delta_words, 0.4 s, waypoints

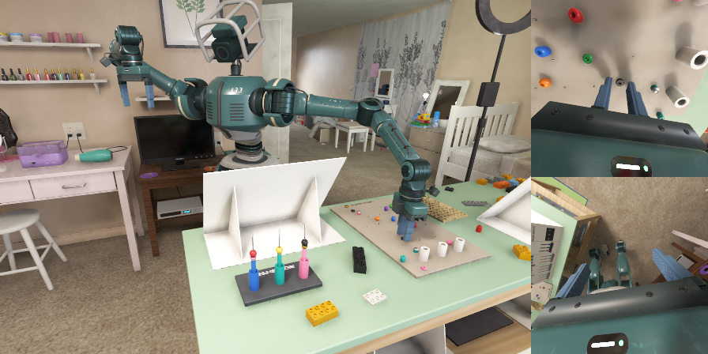R -439 101 1008, 0 100 0, -89 0 46, 110. L 428 475 768, 0 100 0, 7 0 -100, 26. Base. Camera 504, 0 35 94, 100 1 0

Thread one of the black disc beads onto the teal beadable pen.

R right 0 L down 6 tipaway 0 B500500500
